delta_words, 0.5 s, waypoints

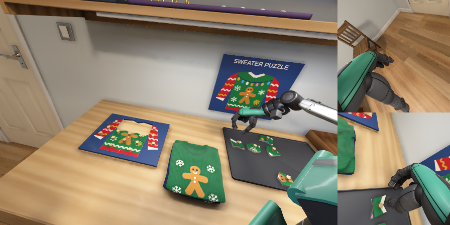R 357 390 488, -2 100 2, -71 -2 71, 22, tips 15 28 124, 24 65 125, 6 66 126, -10 40 66, -21 39 59. L -564 331 -186, 1 100 1, 85 0 -53, 96, tips 15 12 123, 21 -106 124, 4 -106 125, -13 -107 122, -28 -104 102. Base. Head -34 27. Camera 497, 4 55 83, 100 -8 0

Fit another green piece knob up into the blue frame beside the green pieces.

R right 98 down 36 near 13 cw 1 tipright 1t500500500r500500500l500500499 L right 0 B500500500
